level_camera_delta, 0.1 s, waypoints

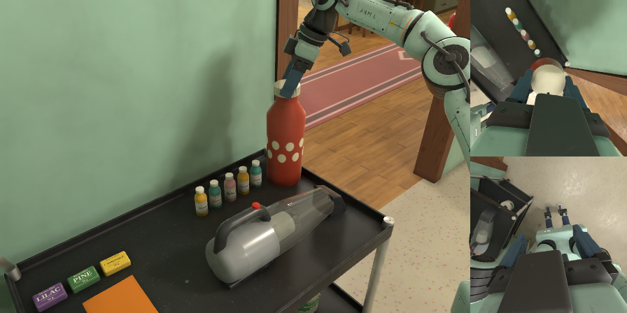R 578 272 700, 0 100 0, 99 0 -13, 94. L 114 392 895, -38 92 5, 13 0 99, 63. Camera 1516, -2 55 83, 100 4 0

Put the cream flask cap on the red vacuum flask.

R500500501500500500500 L500512500500500499490
